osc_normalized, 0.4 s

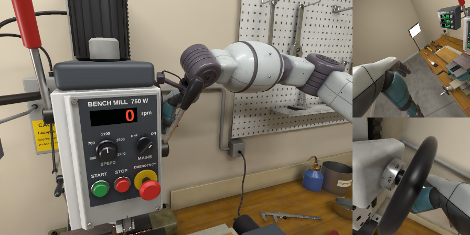R 521 -738 358, 12 1 -99, 0 -100 -1, 0, tips 47 78 127, 30 53 79, 8 50 80. L 597 -73 559, 0 0 -100, -100 0 0, 119, tips 21 13 152, 30 -130 154, 6 -130 154. Camera 720 -130 599, -34 -90 -27, -94 35 0

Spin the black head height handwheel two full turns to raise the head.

[-0.004, 0.280, -0.053, 0.000, 0.000, 0.000, 1.00, 0.005, -0.006, 0.006, 0.000, 0.000, 0.000, 0.000, 0.000, 0.000, 0.000, 0.000, 0.000, 0.000, 0.000, 0.000, -1.00, 0.000, 0.000, 0.000, 0.000, 0.000, 0.000, 0.000, 0.000, 0.000]
